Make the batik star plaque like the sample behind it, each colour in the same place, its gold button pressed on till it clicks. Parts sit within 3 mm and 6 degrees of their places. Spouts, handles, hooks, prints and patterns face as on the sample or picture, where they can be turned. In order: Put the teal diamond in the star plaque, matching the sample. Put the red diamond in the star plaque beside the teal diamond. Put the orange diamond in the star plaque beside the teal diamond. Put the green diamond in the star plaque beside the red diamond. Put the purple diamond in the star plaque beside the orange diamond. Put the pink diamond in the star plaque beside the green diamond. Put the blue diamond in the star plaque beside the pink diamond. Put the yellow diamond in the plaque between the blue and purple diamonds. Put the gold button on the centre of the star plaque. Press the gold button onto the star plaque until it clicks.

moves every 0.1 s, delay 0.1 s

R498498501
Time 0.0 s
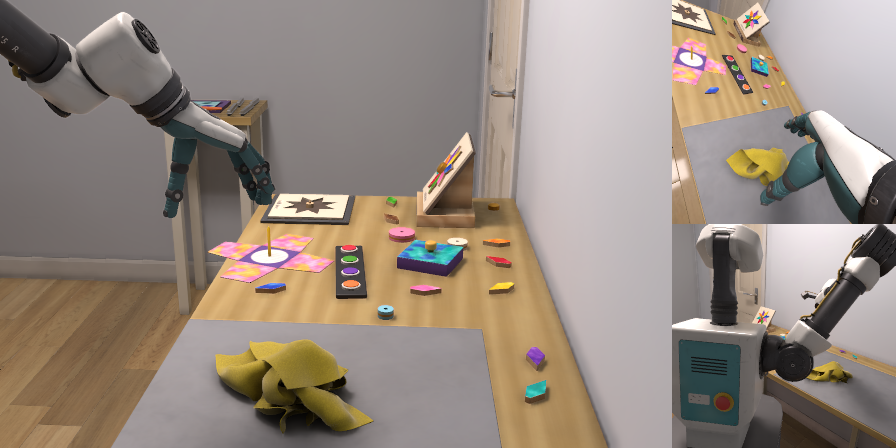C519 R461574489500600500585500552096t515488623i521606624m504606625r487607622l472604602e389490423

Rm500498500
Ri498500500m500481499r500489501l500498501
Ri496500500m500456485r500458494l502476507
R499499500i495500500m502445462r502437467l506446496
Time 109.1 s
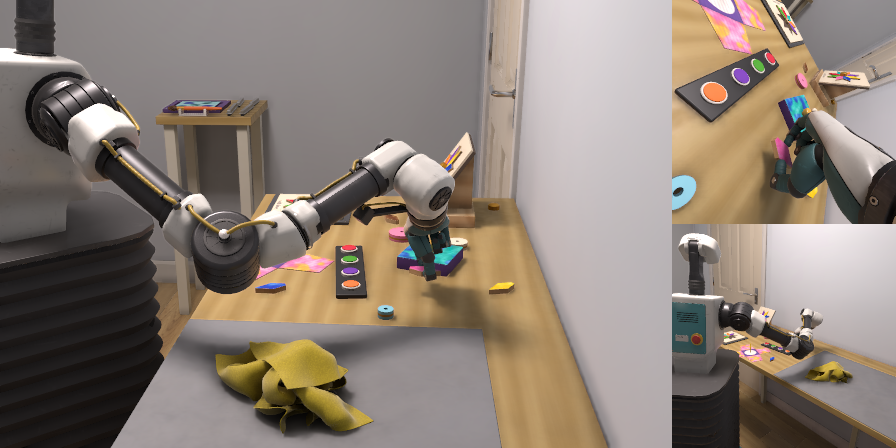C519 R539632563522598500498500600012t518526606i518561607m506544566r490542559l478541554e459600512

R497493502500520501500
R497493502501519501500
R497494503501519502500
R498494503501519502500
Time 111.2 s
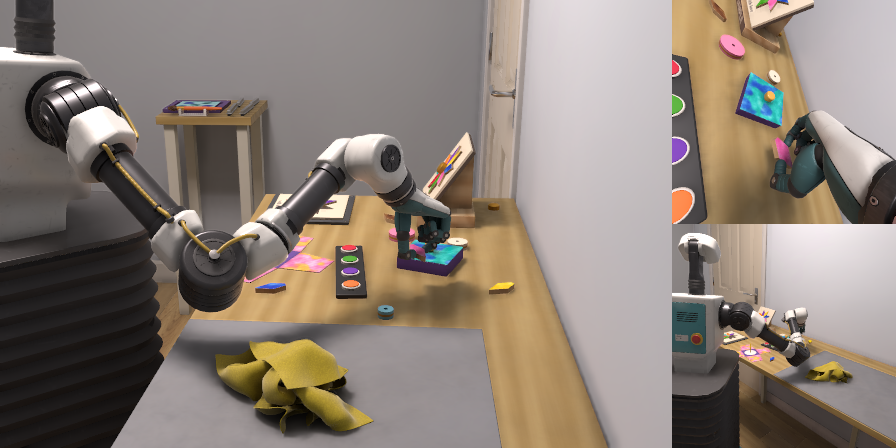C519 R537625567510599489573500569012t518526606i518561607m506544566r490542559l478541554e454608514

R498472501e498480506
R498471500500500499500e499479506
R499474500e498479505
R499475501e498479506
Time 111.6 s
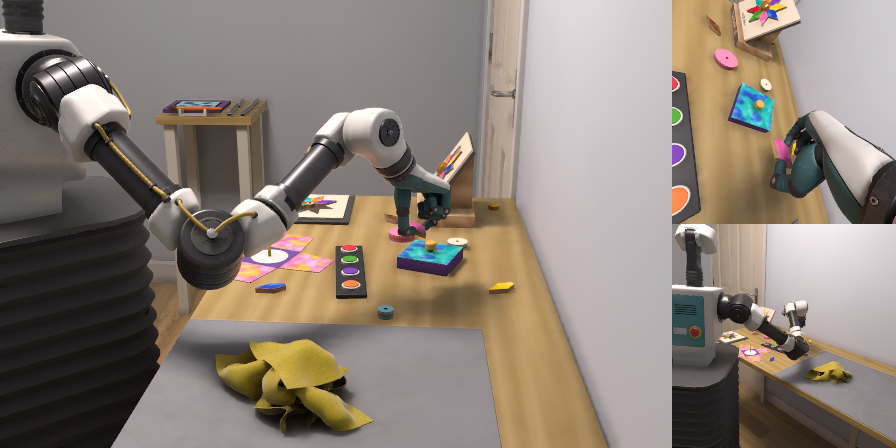C519 R537614567511599489573499569012t518526606i518561607m506544566r490542559l478541554e453601516

R499476501e498479506
R499476500e498479505
R499477500e498479504
R499477500e499479504
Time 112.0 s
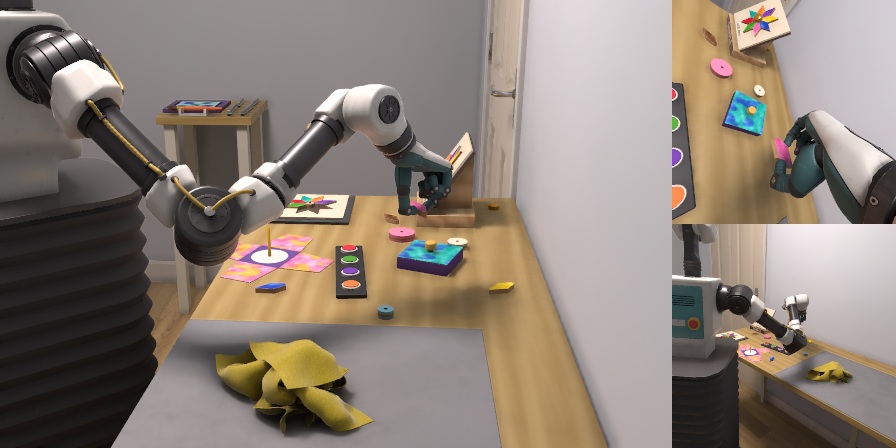C519 R537605567511599489573499569012t518526606i518561607m506544566r490542559l478541554e453593519

R498479501e498479504
R498478501e498478504
R499476500e498477503
R499476500500500501500e499476503
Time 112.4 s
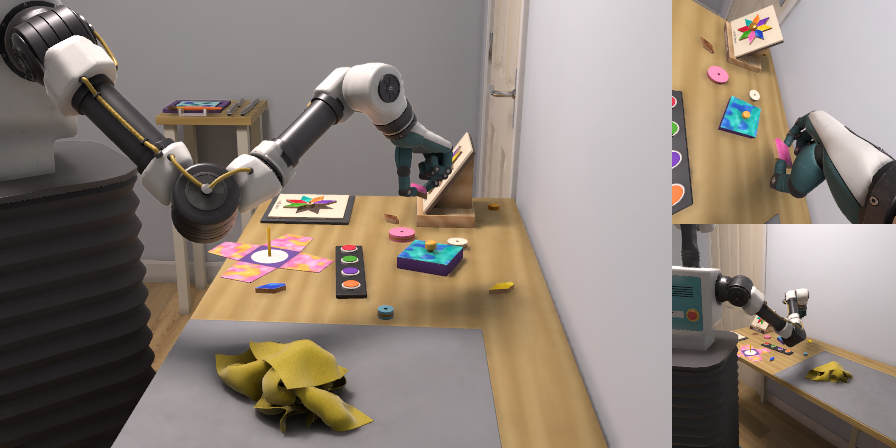C519 R537597567511599489573499569012t518526606i518561607m506544566r490542559l478541554e452585521

R498479501e498478503
R498483501e497479502
R499490500e497487501
hold
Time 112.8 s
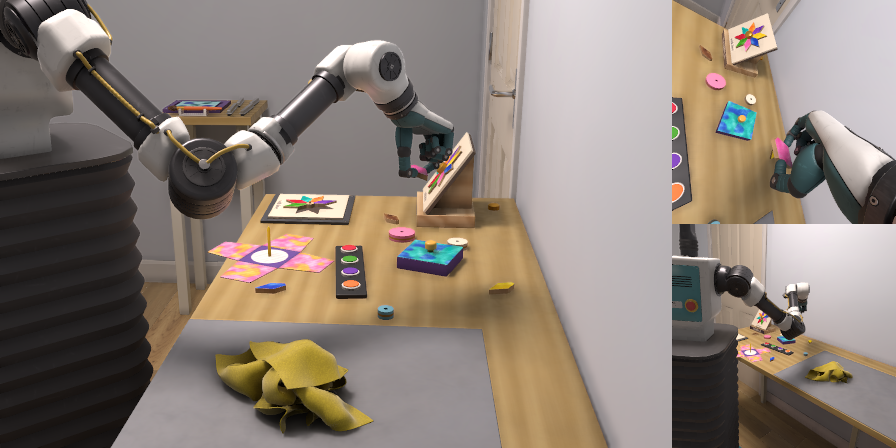C519 R537590567510599489573500569012t518526606i518561607m506544566r490542559l478541554e451576523

hold
hold
hold
hold
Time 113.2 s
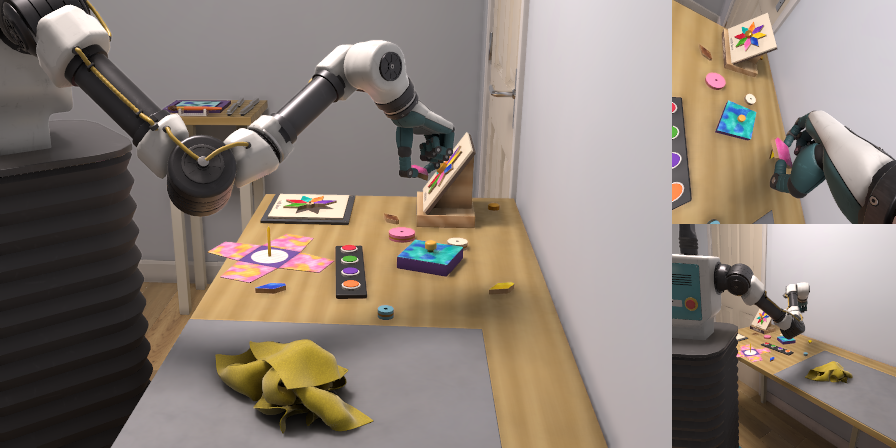C519 R537590567510599489573500569012t518526606i518561607m506544566r490542559l478541554e451575523

hold
B500506500
B499518500
B499531499
B499542499
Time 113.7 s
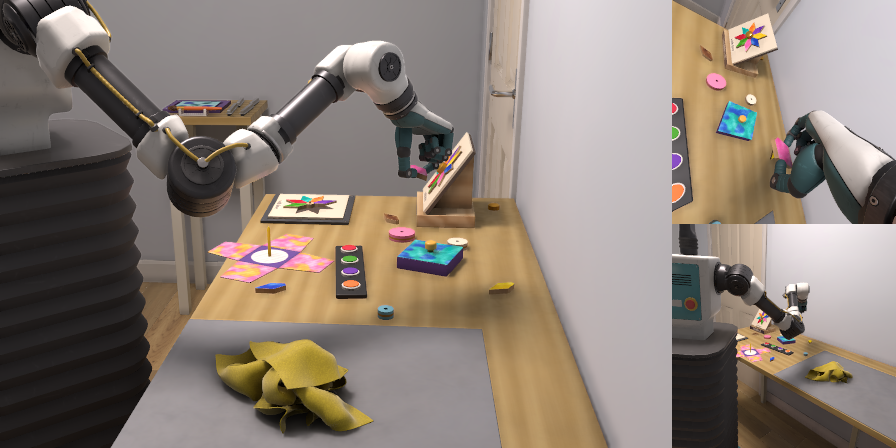C519 R536591568510599489573500569012t518526606i518561607m506544566r490542559l478541554e449575525

B499552499
B498560499
B498563498
B498566498
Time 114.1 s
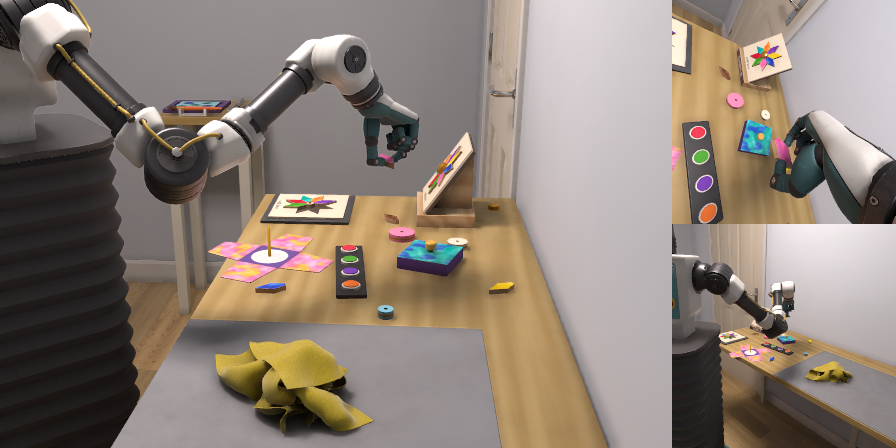C519 R522589586510599489573500568012t518526606i518561607m506544566r490542559l478541554e436575542

B498564498
B498562499
B499556499
B499547499
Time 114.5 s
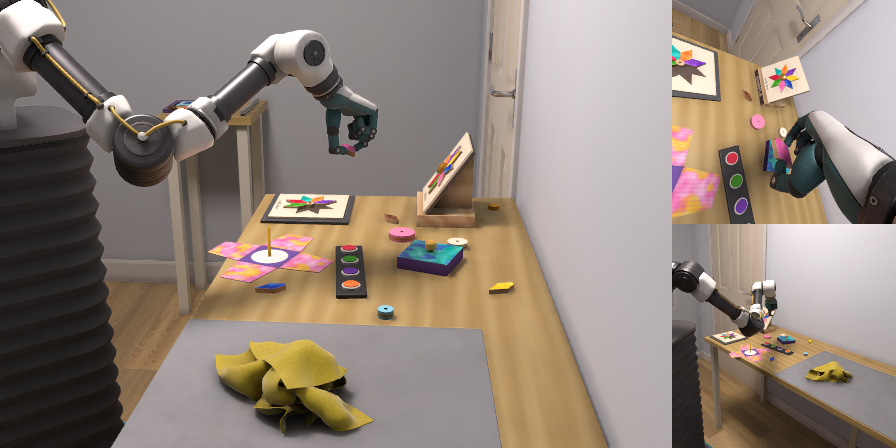C519 R506590607510599489573500568012t518526606i518561607m506544566r490542559l478541554e420575563

B499537499
B499525499
B500513500
R500499498
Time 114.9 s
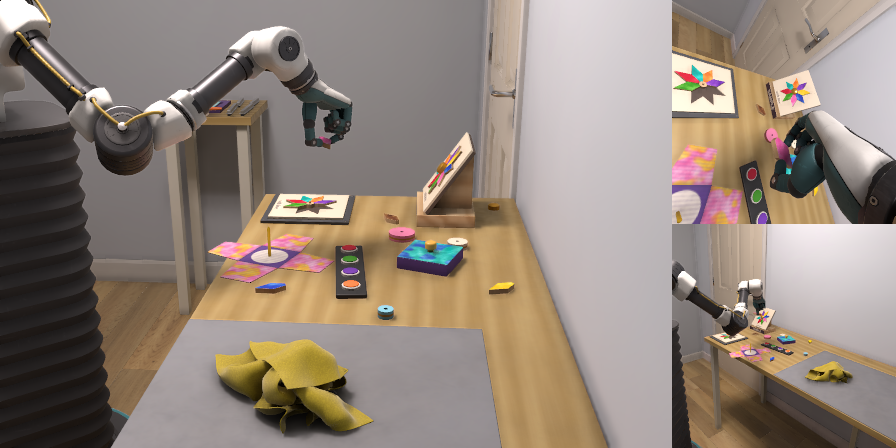C519 R496590620510599489573500568012t518526606i518561607m506544566r490542559l478541554e410575576

hold
hold
hold
hold
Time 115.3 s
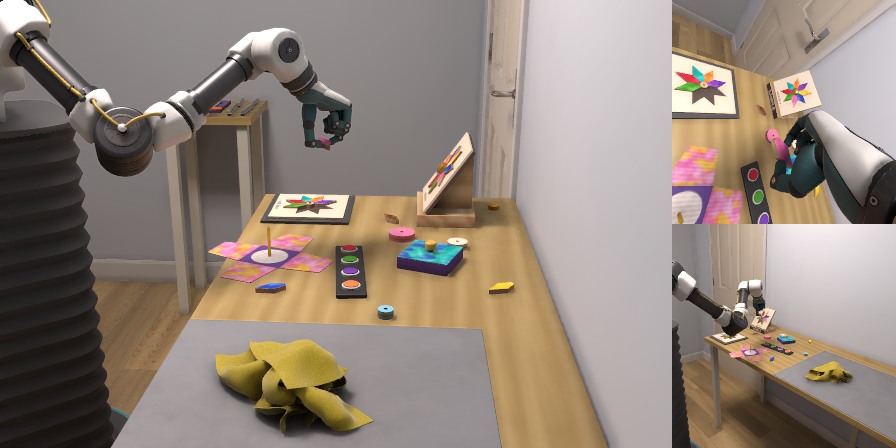C519 R497590620510599489573500568012t518526606i518561607m506544566r490542559l478541554e410575577

R495503510500504500500
R494511517501509500500
R491520528501514501500t499502499i500497499m500500501r500500501
R489525535501518501500t499501499
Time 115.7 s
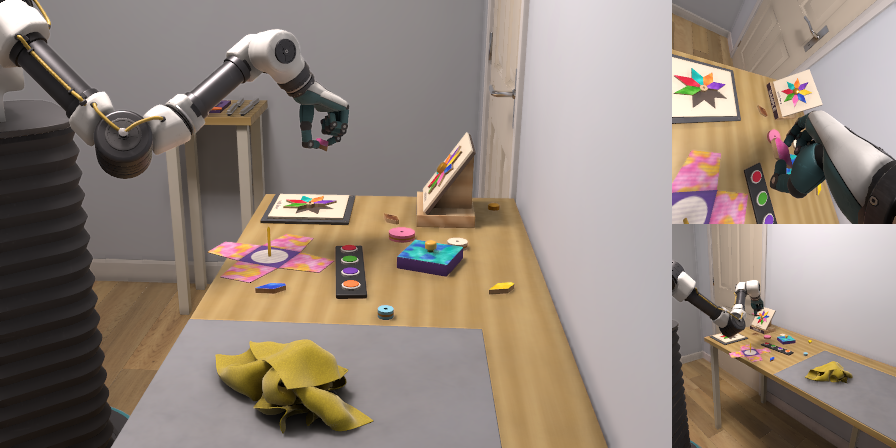C519 R495592623509599489577500564012t518526606i518561607m506544566r490542559l478541554e408578581

R488528541502520501500
R487529541502520501500t500502499r500500499
R487529541502520501500t500501499m500500499l500500499
R487529540501521500500
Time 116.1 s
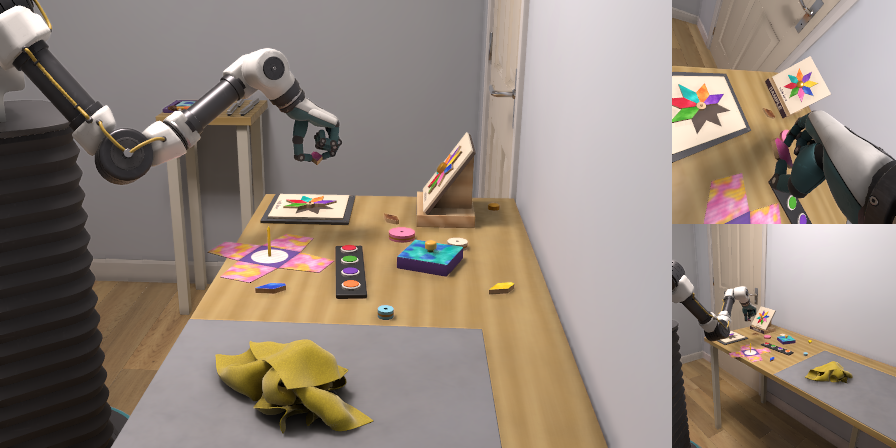C519 R490605640504599490592500539012t517526606i518562608m506544567r490541559l478541554e399590608

R487528540501521500500
R487528540501520500500l501500500
R487529540502520500500m500500501
R487530539502520499500r500500501
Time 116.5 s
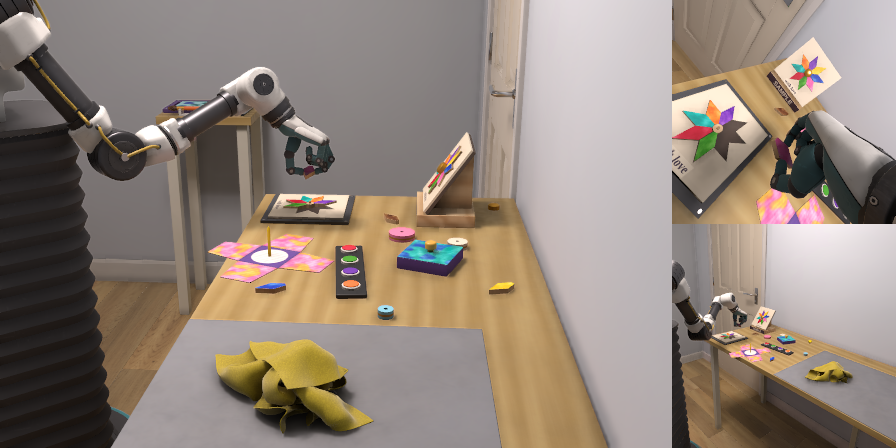C519 R486617656500600492599501512012t517526606i518562608m506544566r490541558l478541553e390591628

R489530534502518499500l500500501
R491530527501514499500
R494526516501509500500
R496521509501505500500
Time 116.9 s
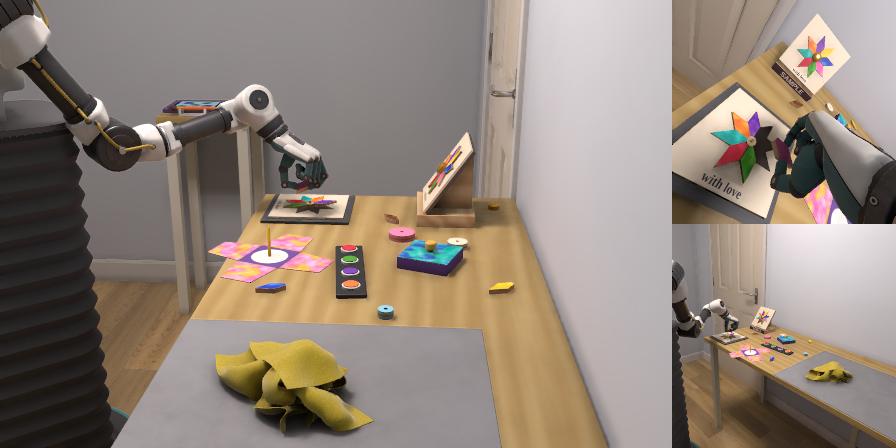C519 R482628668500600494600500491012t517526606i518562608m506544567r490541559l478541554e387590636

R498513503
R498507502t500501500
hold
hold
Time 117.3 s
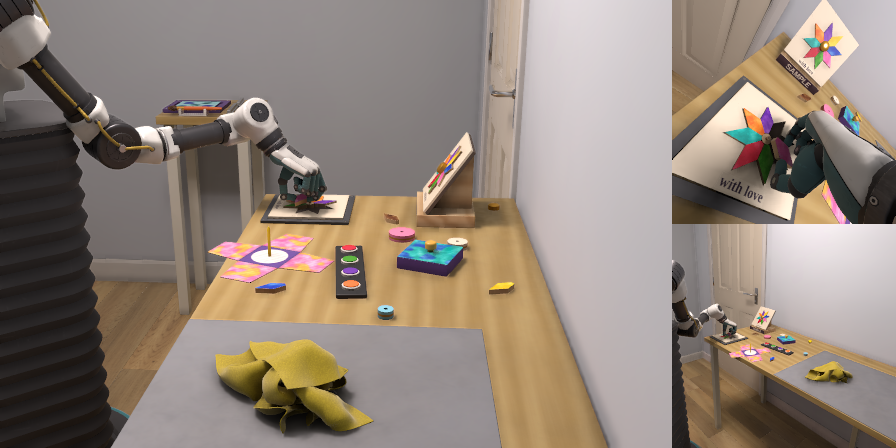C519 R481635670499600495599500486012t517526606i518562608m506544567r490541559l478541554e387589638

R499498500
hold
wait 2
R501501497500502498500
R503504495500504497500
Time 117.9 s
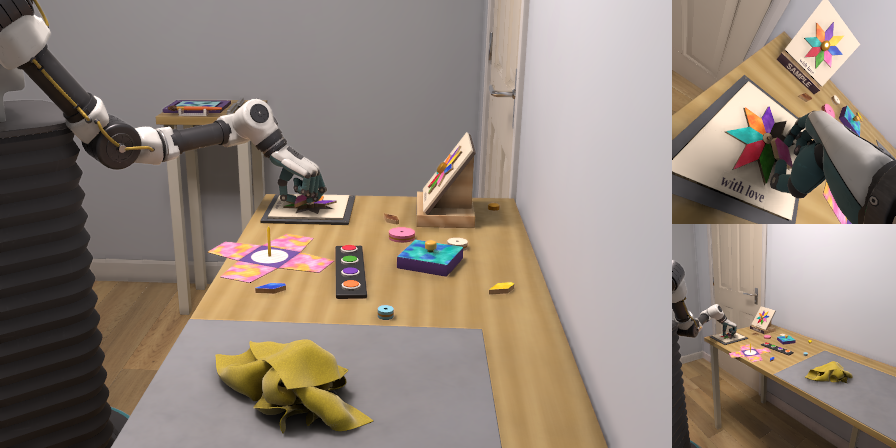C519 R481635670499600495599500486012t517526606i518561608m506544567r490541559l478541554e387589638

R502505495
R501503498
R499502499
hold
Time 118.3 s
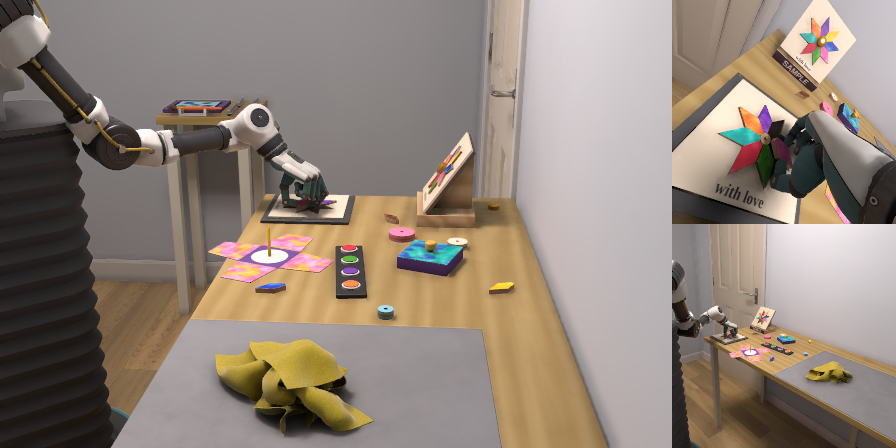C519 R483637669501600495599498483012t517526606i518561608m506544567r490541559l478541554e387590637

R498500498
R498499498
hold
hold
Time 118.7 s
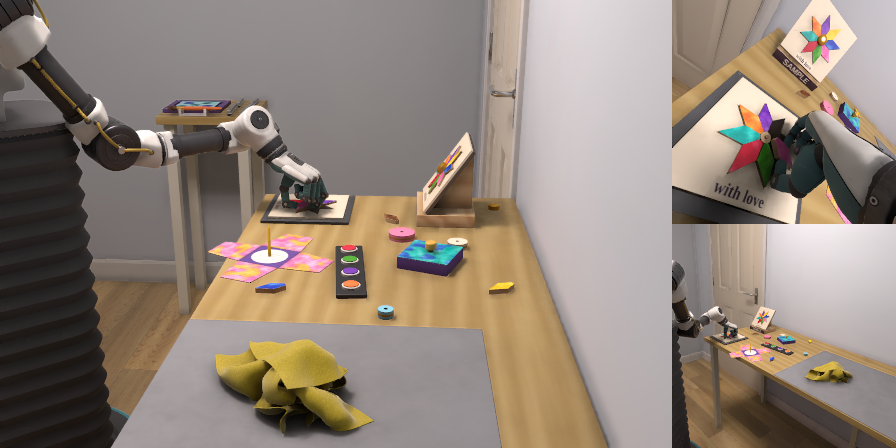C519 R482638668502600495599498483012t517526606i518561608m506544567r490541559l478541554e387590636

hold
R498499500498498500500i500499500
R498500501496497501500t499500500i500499500
R498500501497497501500t500498500i500502500
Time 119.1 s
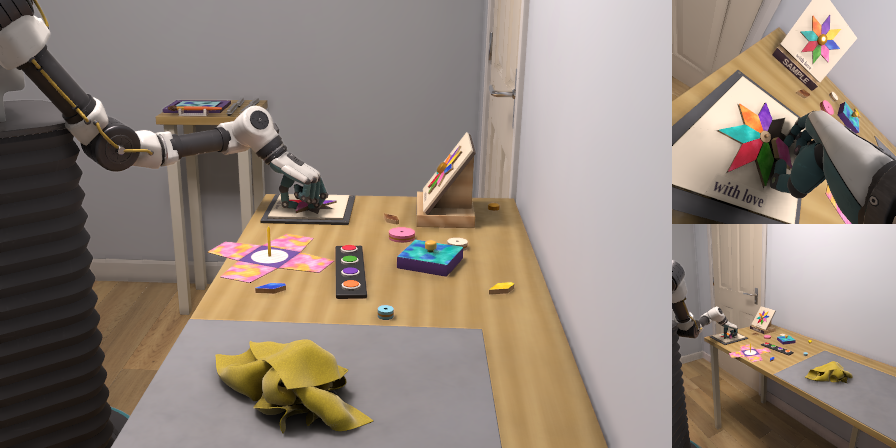C519 R482638668502600494599497484012t517526606i518562608m506544567r490541559l478541554e386590636

Rt500495501i500504499
R498497500t499492500i499511499m500500502r500500502l500500501
R498494500t499495500m500499505l500500502
R498492500t500500499i499506500m500499505l500500503
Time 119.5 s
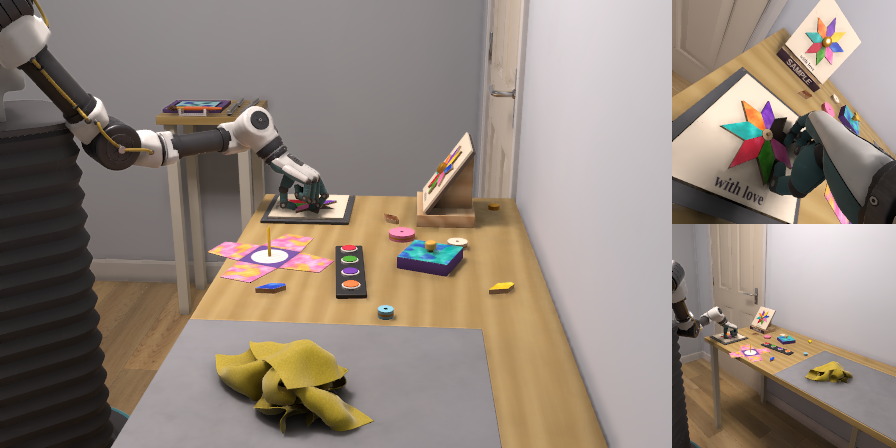C519 R482638668501600491599498487023t517519607i517569607m506544568r490541560l478541555e386590637

R499489500m500500505r500500502l500500502
R499483496500501501500m500500503r500500502l500500502
R498477488500502502500t500501500r500500502
R497475471500505501500r500500502
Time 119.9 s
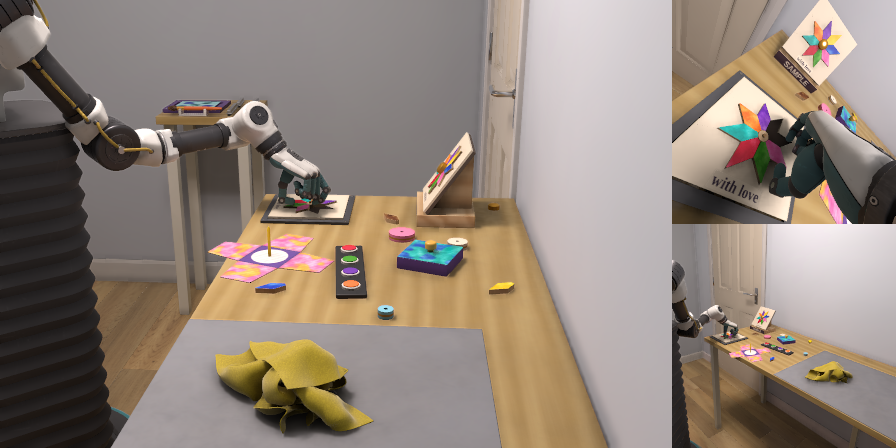C519 R482635668500600491599499486023t517520606i517573607m506544573r490541563l478541557e387590637

R496477456500507501500r500500502
R496481446501510500500l501499501
R497483444501511500500r500499501
R498485443501512500500r500499501
